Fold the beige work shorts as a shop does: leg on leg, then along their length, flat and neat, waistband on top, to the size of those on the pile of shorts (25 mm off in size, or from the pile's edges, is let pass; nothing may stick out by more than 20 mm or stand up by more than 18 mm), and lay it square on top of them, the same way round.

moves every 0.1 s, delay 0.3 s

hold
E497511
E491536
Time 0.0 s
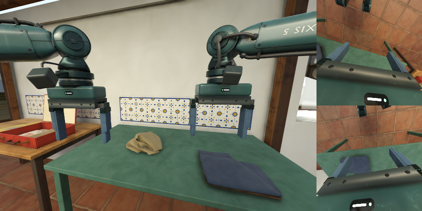C509 R538531317500600500401500510110e586489261 L453531312500600500401500510110e399495265 E506509

E484567
E479589
E479590
E484569
hold
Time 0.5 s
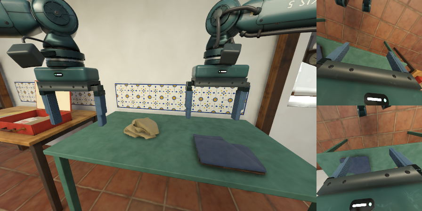C521 R533526319500600500400500505110e584484265 L449526310500600500400500505110e397490260 E503521

hold
hold
hold
hold
hold
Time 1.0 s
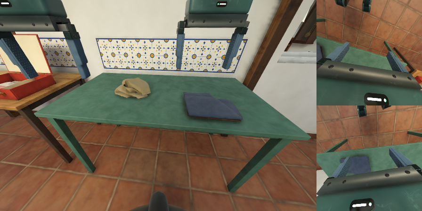C535 R529520322500600500400500500110e582479271 L445521308500600500400500500110e396485255 E500535

hold
E500510
E500534
E500563
E500582
E500580
E500556
hold
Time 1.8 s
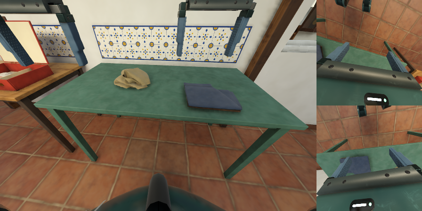C544 R529517323500600500400500500110e582475272 L445518310500600500400500500110e396482257 E500544

hold
hold
hold
hold
hold
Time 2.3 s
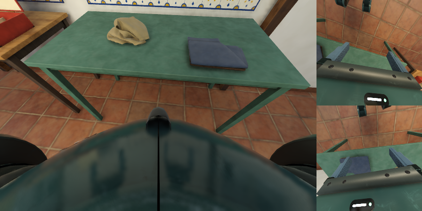C558 R529512327500600500400500501110e582471275 L445513313500600500400500500110e396477261 E500558

hold
R500498500 L500498500
R500493500e500493500 L500493500e500493500
R500487500e500486500 L500487500e500486500
R500481500e500480500 L500481500e500481500
R500478500e500479500 L500478500e500479500
R500473500e499478500 L500473500e502477500
R500475500e499478500 L500475500e501478500
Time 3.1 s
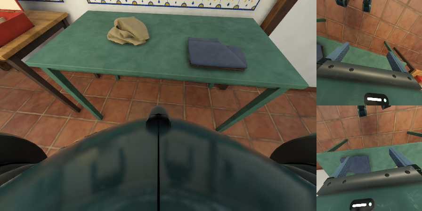C558 R529512327500600500400500501110e582470275 L445513313500600500400500500110e396476261 E500558

R500477500e499479500 L500477500e501478500
R500480500e500479500 L500481500e500479500
R500480500e500479500 L500480500e500479500
R500479500e500479500 L500479500e500479500
R500480500e501479500 L500479500e500479500
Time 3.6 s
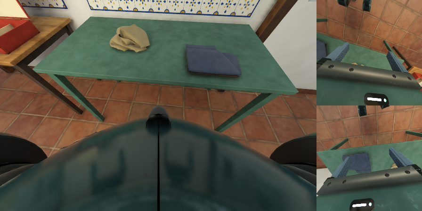C558 R529510327500600500400500501110e582469275 L445511313500600500400500500110e396475261 E500558

R500479500e501479500 L500479500e500479500
R500479500e500479500 L500479500e500479500
R500478500e500479500 L500479500e500479500
R500479500e500479500 L500479500e500479500
R500479500e500479500 L500479500e500479500
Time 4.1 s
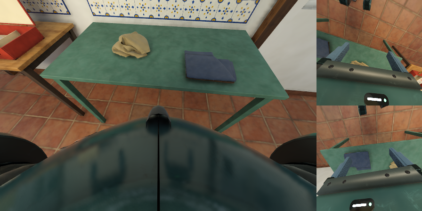C558 R529511327500600500400500501110e582470275 L445511313500600500400500500110e396475261 E500558

R500480500e500479500 L500480500e500479500
R500480500e500479500 L500480500e500479500
R500479500e500479500 L500479500e500479500
R500480500e501479500 L500480500e500479500
R500481500e501479500 L500481500e499479500
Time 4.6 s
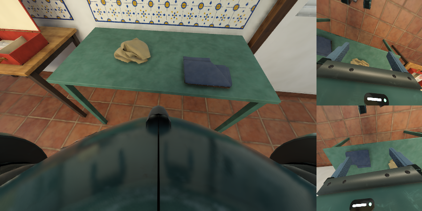C558 R529511327500600500400500501110e582469275 L445511313500600500400500500110e396475261 E500558

R500484500e502479500 L500483500e498480501
R500488500e502483500 L500488500e498484501
R500494500e501491500 L500494500
hold
hold
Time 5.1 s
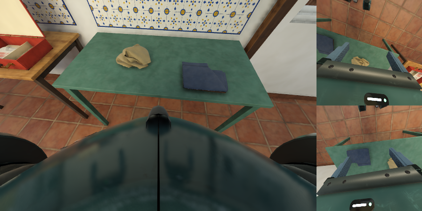C558 R529512326500600500400500501110e582470275 L445513313500600500400500500110e396476261 E500558

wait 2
R500499500
B502502499
B505506499
B509511498
B513516497
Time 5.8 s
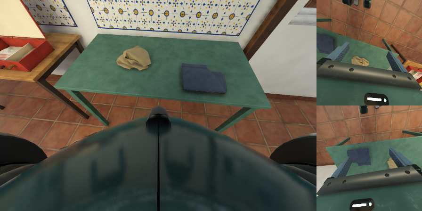C558 R529513327500600500400500501110e582471275 L445513313500600500400500500110e395477261 E500558

B517520495
B520523494
B522526494
B524529494
B527532493
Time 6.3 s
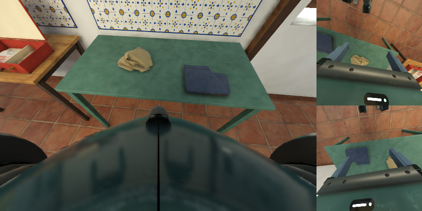C558 R529512327500600500400500501110e582471275 L445513313500600500400500500110e396477261 E500558

B529534492
B531536492
B532538491
B533539491
B533539491
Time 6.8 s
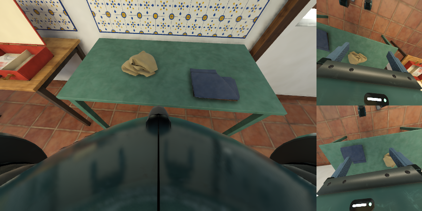C558 R529512327500600500400500501110e580471276 L445513313500600500400500500110e394477263 E500558

B533538492
B533538491
B532537491
B530536492
B528534493
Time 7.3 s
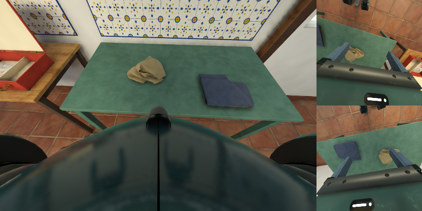C558 R529512327500600500400500501110e580471277 L445513313500600500400500500110e394477263 E500558

B526531493
B524528493
B521525494
B518521495
B515517496
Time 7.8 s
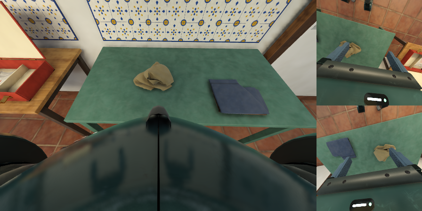C558 R529512327500600500400500501110e581471276 L445513313501600500400501500110e394477262 E500558

B511513497
B508510498
hold
hold
hold
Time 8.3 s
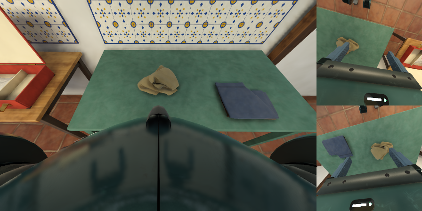C558 R529513327500600500400500501110e582471275 L445513313501600499400501500110e395477261 E500558

hold
hold
hold
L499500500
L495501502501499500500
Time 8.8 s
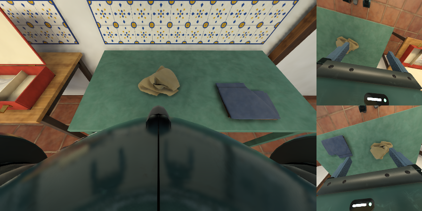C558 R529512327500600500400500501110e582471275 L445513313500600500400500500110e395477261 E500558

L485503505502497500500
L474506508504495500500
L464509511506494500500e483511486
L455512512507493500500e479514482
L447517511507492500500e476520480
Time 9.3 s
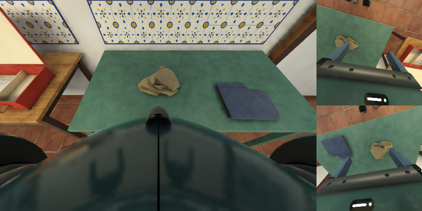C558 R529512327500600500400500501110e582471275 L439514315500600503400501496110e392479259 E500558

L441525510507491500500e473527479
L438533509507492501500e472534480
L439540508506494501500e472539481
L444548506506495501500e473544483
L452556505505498501500e476549485
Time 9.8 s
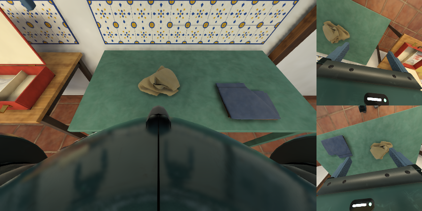C558 R529512327500600500400500501110e582471275 L415524321500599514401503483110e379492249 E500558

L463563506504501501500e479554490
L476567508503504501500e484556496
L490568510504507501500e489557500
L505566512504510501500e493557506
L519561515504512501500e498554512
